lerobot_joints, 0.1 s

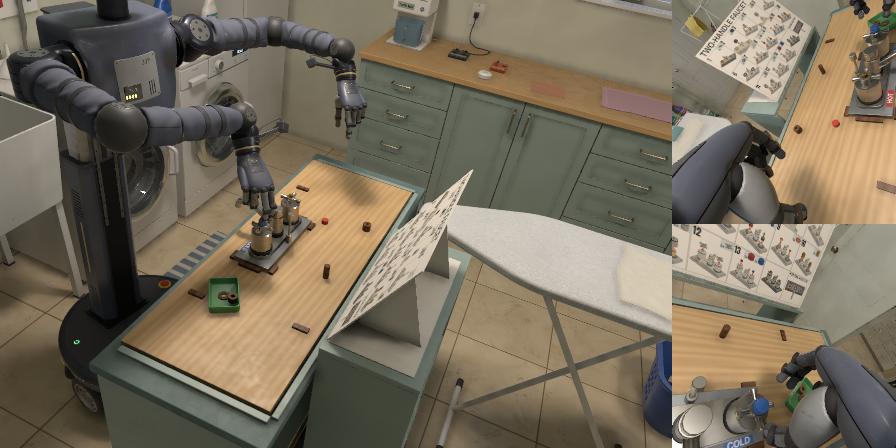R joints 93 11 -103 99 -122 95 -63, 530 0 1015, 0 0 -100, 89 -46 0, 48, tips 15 15 124, 24 79 126, 6 79 125, -10 40 66, -21 39 60. L joints 40 84 -34 103 98 -62 -19, 493 414 1079, 0 0 -100, -84 55 0, 38, tips 15 -10 125, 15 -84 126, 6 -43 74, -10 -40 66, -22 -39 59. Torso joints 762. Base. Camera 1205 -856 1774, -39 72 -58, 83 55 12
{"right_j1.pos": 92.9, "right_j2.pos": 10.9, "right_j3.pos": -102.5, "right_j4.pos": 99.1, "right_j5.pos": -122.4, "right_j6.pos": 94.6, "right_j7.pos": -62.6, "right_grip.pos": 50, "right_thumb_x.pos": 14.6, "right_thumb_y.pos": 15.4, "right_thumb_z.pos": 124.0, "right_index_x.pos": 23.8, "right_index_y.pos": 78.6, "right_index_z.pos": 125.7, "right_middle_x.pos": 6.1, "right_middle_y.pos": 78.7, "right_middle_z.pos": 125.2, "right_ring_x.pos": -10.0, "right_ring_y.pos": 40.3, "right_ring_z.pos": 65.8, "right_little_x.pos": -21.1, "right_little_y.pos": 39.4, "right_little_z.pos": 59.6, "left_j1.pos": 40.0, "left_j2.pos": 83.6, "left_j3.pos": -33.9, "left_j4.pos": 103.0, "left_j5.pos": 97.8, "left_j6.pos": -61.8, "left_j7.pos": -18.6, "left_grip.pos": 40, "left_thumb_x.pos": 14.9, "left_thumb_y.pos": -10.2, "left_thumb_z.pos": 124.7, "left_index_x.pos": 14.7, "left_index_y.pos": -83.8, "left_index_z.pos": 125.9, "left_middle_x.pos": 6.4, "left_middle_y.pos": -43.4, "left_middle_z.pos": 74.1, "left_ring_x.pos": -9.7, "left_ring_y.pos": -40.1, "left_ring_z.pos": 66.3, "left_little_x.pos": -21.6, "left_little_y.pos": -39.4, "left_little_z.pos": 59.2, "t1.pos": 762.3, "forward.pos": 0.0, "left.pos": 0.0, "turn_left.pos": 0.0}

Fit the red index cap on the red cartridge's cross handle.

{"right_j1.pos": 96.6, "right_j2.pos": 18.6, "right_j3.pos": -101.5, "right_j4.pos": 106.7, "right_j5.pos": -121.2, "right_j6.pos": 93.7, "right_j7.pos": -66.8, "right_grip.pos": 51, "right_thumb_x.pos": 14.7, "right_thumb_y.pos": 14.5, "right_thumb_z.pos": 124.0, "right_index_x.pos": 23.8, "right_index_y.pos": 79.1, "right_index_z.pos": 125.7, "right_middle_x.pos": 6.1, "right_middle_y.pos": 79.2, "right_middle_z.pos": 125.2, "right_ring_x.pos": -10.0, "right_ring_y.pos": 40.2, "right_ring_z.pos": 65.8, "right_little_x.pos": -20.8, "right_little_y.pos": 39.4, "right_little_z.pos": 59.7, "left_j1.pos": 41.5, "left_j2.pos": 75.8, "left_j3.pos": -35.6, "left_j4.pos": 104.8, "left_j5.pos": 88.4, "left_j6.pos": -62.8, "left_j7.pos": -11.3, "left_grip.pos": 41, "left_thumb_x.pos": 15.0, "left_thumb_y.pos": -9.5, "left_thumb_z.pos": 124.7, "left_index_x.pos": 14.8, "left_index_y.pos": -84.3, "left_index_z.pos": 125.9, "left_middle_x.pos": 6.3, "left_middle_y.pos": -43.4, "left_middle_z.pos": 73.4, "left_ring_x.pos": -9.7, "left_ring_y.pos": -40.1, "left_ring_z.pos": 66.5, "left_little_x.pos": -20.6, "left_little_y.pos": -38.9, "left_little_z.pos": 60.0, "t1.pos": 762.2, "forward.pos": 0.2, "left.pos": 0.0, "turn_left.pos": 0.0}
